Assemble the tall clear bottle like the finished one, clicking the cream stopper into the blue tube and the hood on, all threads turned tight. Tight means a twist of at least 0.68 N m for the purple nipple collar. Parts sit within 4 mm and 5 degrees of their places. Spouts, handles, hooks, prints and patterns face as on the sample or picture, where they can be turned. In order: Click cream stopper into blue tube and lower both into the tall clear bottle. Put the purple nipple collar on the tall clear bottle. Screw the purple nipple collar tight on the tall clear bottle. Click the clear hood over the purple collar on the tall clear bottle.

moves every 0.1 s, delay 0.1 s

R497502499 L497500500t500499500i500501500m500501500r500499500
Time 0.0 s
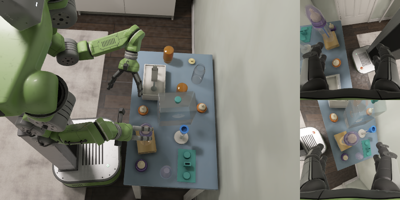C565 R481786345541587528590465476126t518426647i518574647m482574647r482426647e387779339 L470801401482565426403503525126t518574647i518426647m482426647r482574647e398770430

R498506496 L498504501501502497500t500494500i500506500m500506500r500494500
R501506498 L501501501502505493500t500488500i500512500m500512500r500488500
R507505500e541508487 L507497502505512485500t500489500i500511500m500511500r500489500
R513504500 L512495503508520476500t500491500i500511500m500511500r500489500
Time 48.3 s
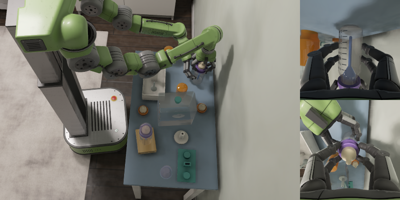C565 R565816441501600499599499487045t521470646i518531647m482526645r482467647e486771416 L564838443544544421587500549052t518535646i518466646m482467646r482533646e456785492

R490496500t498490501m500508501r500497500
Rt498493500m500502500 Lm500524494r500476493
R490493500502500501500t499499500r500501500
R490492500502498501500t500503500r500501500
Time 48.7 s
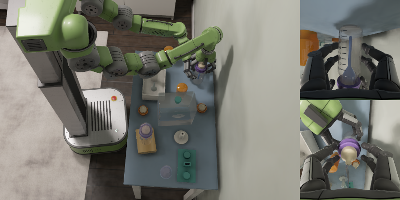C565 R565817441500600499599500487060t519460646i518536647m482537647r482462647e485772416 L565838443544544421587500549052t518534646i518466646m482467646r482533646e456785492

R489493501501489501500t500504500
R489495501501478502500
R488497500501464502500
R488498499501452502500
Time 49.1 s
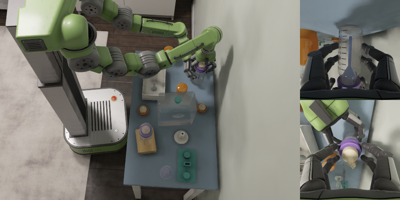C565 R564816441500600499599500510057t518463646i518536647m482537647r482463647e485771416 L565837443544543421587499549052t518534646i518466646m482467646r482533646e456785492

R487500499501445503500
R487501499501443503500
R486503498501443503500
R485505497500443503500
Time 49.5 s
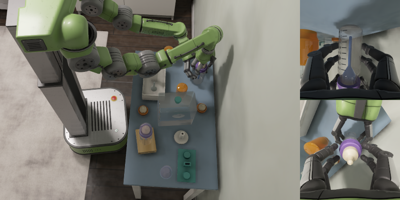C565 R565816442500600500563500577058t518463646i518537647m482537647r482463647e485770416 L565837443544543421587499549052t518534646i518466646m482467646r482533646e456785492

R485507496500444503500
R484509496500443504500
R484511495499443504500
R484511495499442503500 L476522500
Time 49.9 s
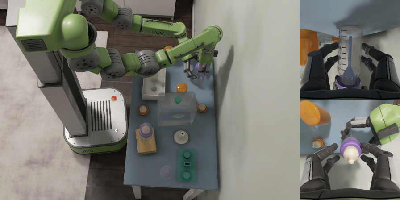C565 R565815442501600500488500599058t518463646i518537647m482537647r482463647e485769416 L565837443544543421587499549052t518534646i518466646m482467646r482533646e456785492

R484512495499442503500
R485510495499443503500
R486509495499442503500
R487508495499442502500
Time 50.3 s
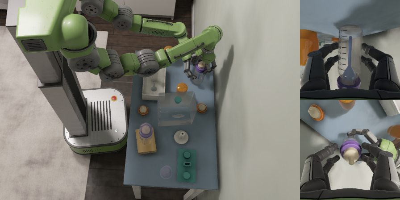C565 R564815442500600500420500559058t518463646i518537647m482537647r482463647e484767416 L565837443544543421587499549052t518534646i518466646m482467646r482533646e456785492

R488507495499443501500
R488505495499443501500 L475522500
R488505495499442501500
R488504495499442500500
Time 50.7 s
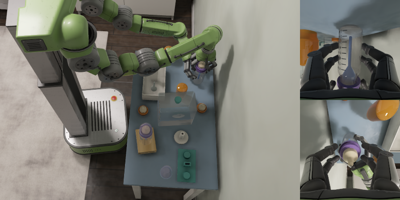C565 R564815442500600500402500483058t518463646i518537647m482537647r482463647e484765416 L564838443544543421587500549052t518534646i518466646m482467646r482533646e455785492

R489503495499442500500
R490502496500442500500
R490502496500443500500
R490501496500443499500
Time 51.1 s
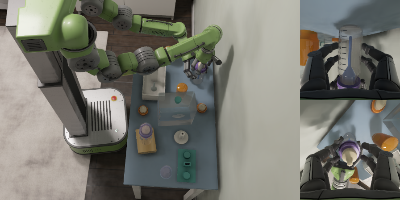C565 R564816442500600500445500416058t518463646i518537647m482537647r482463647e484763416 L564838443544543421587500549052t518534646i518466646m482467646r482533646e455785492

R490499496499442499500
R490498496499442499500
R491497496500443498500
R491496496500444498500
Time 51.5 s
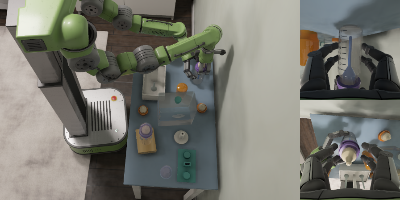C565 R564816442500600499523499403058t518463646i518537647m482537647r482463647e483760416 L564838443544543421587500549052t518534646i518466646m482467646r482533646e455785492

R492495496500452498500
R492495497500464498500 L476521499
R492495497500479498500
hold
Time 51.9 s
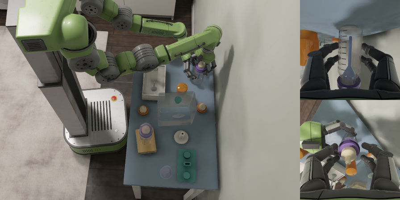C565 R564815442500600500575500434058t518463646i518537647m482537647r482463647e483758415 L564838443544543421587500549052t518534646i518466646m482467646r482533646e455785492

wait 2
L476521500
hold
R492494498
hold
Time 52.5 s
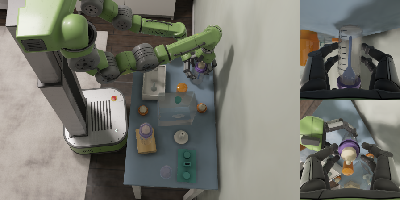C565 R564815442500600499577500436058t518463646i518537647m482537647r482463647e483757416 L564838443544543421587500549052t518534646i518466646m482467646r482533646e455785492

hold
hold
R491495497t500504500i500495500m500496500r500505500
R491495498t500510500i500490500m500490500r500510500
Rt500512500i500489500m500488500r500512500
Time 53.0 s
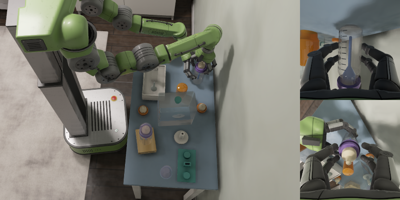C565 R564815442500600499577500436053t518465646i518534647m482535647r482465647e483757416 L564838443544543421587500549052t518534646i518466646m482467646r482533646e455785492

R492495498501502497500t500511498i500484496m500484497r500516496
R491496497501513498500t500525491i500464485m500464485r500536485
R491497496501527498500t500535483i500452472m500451472r500549472
R491499496501541498500t500532485i500453474m500453474r500548474
